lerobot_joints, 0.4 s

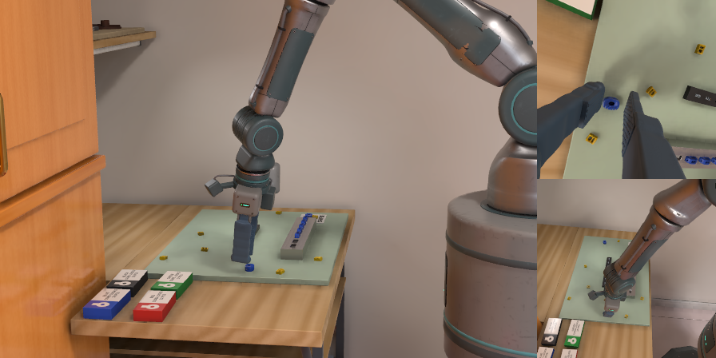R joints -11 42 115 -42 16 -147, 559 53 50, 21 -15 -97, 29 -93 21, 29. Torso joints 222. Base. Camera -234 1508 536, 44 -87 -21, -89 -45 -1
{"j1.pos": -10.8, "j2.pos": 42.3, "j3.pos": 115.1, "j4.pos": -42.5, "j5.pos": 16.1, "j6.pos": -147.2, "grip.pos": 32, "t1.pos": 221.8, "forward.pos": 0.0, "left.pos": 0.0, "turn_left.pos": 0.0}

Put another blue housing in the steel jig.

{"j1.pos": -11.0, "j2.pos": 43.2, "j3.pos": 112.9, "j4.pos": -35.7, "j5.pos": 19.7, "j6.pos": -153.4, "grip.pos": 32, "t1.pos": 221.7, "forward.pos": 0.0, "left.pos": 0.0, "turn_left.pos": 0.0}
